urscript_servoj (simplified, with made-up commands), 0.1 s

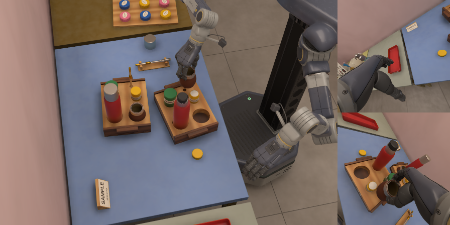R joints 31 82 -76 111 57 -85 55, 467 -42 189, 0 -1 -100, 94 35 -1, 46, tips 16 16 124, 24 77 125, 6 77 125, -10 43 56, -22 42 51. L joints 65 68 -33 87 56 -103 -6, 486 462 261, 0 0 -100, -100 0 0, 96, tips 15 12 123, 21 -106 124, 4 -106 125, -13 -107 122, -28 -104 102. Torso joints 541. Base. Camera 1120 920 1657, -28 -47 -84, -87 49 1
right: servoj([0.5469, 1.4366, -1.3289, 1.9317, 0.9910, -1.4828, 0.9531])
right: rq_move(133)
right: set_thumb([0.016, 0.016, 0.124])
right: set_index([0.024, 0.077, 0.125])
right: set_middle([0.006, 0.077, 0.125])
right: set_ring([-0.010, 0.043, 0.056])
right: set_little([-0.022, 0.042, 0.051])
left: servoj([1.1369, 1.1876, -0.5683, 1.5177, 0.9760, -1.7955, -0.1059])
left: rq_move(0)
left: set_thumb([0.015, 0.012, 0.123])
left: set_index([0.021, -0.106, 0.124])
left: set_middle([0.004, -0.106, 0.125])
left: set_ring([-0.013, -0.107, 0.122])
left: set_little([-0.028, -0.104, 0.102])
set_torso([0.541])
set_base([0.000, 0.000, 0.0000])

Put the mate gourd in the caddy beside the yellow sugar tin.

right: servoj([0.3829, 1.4690, -1.3264, 1.8663, 0.9908, -1.4856, 0.9899])
right: rq_move(173)
right: set_thumb([0.018, 0.049, 0.115])
right: set_index([0.022, 0.059, 0.122])
right: set_middle([0.006, 0.059, 0.120])
left: servoj([1.1363, 1.1903, -0.5666, 1.5161, 0.9779, -1.7973, -0.1052])
set_base([0.000, 0.000, -0.0001])
